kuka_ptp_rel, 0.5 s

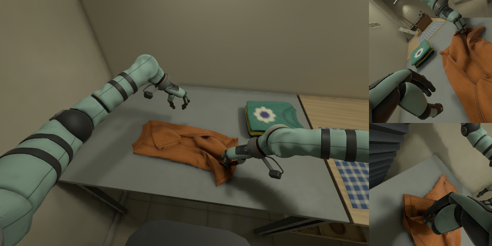R joints 71 60 -93 112 96 -31 -16, 390 -111 44, 0 0 -100, 12 99 0, 0, tips 14 40 101, 19 48 105, 4 46 104. L joints 62 31 -40 60 110 -85 -29, 588 107 108, 0 0 -100, -17 99 0, 26, tips 12 -20 104, 18 -59 105, 3 -59 105. Torso joints 274. Base. Head 8 46. Camera 121 11 596, 62 10 -78, 14 -99 -1

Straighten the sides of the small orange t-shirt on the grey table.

R: PTP_REL {A1 -2.06, A2 0.49, A3 -0.23, A4 -0.62, A5 -1.18, A6 1.51, A7 -1.24}
L: GRIP(25.9)
